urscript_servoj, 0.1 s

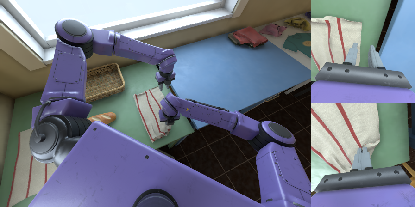R joints 69 11 87 107 33 109 29, 329 62 811, 0 0 -100, 54 -84 0, 2. L joints 107 37 56 99 79 76 81, 506 163 852, 0 0 -100, 73 -68 0, 32. Torso joints 728. Base. Head 26 62. Camera 108 28 1425, 42 20 -88, 43 -90 0
servoj([1.1992, 0.1920, 1.5117, 1.8647, 0.5751, 1.8955, 0.5029]) # right
rq_move(249) # right
servoj([1.8670, 0.6387, 0.9703, 1.7294, 1.3842, 1.3290, 1.4214]) # left
rq_move(169) # left
set_torso([0.728])
set_base([0.000, 0.000, 0.0000])
set_head([0.4491, 1.0806])

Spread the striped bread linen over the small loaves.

servoj([1.2147, 0.2199, 1.5350, 1.9065, 0.5797, 1.9301, 0.5510]) # right
rq_move(248) # right
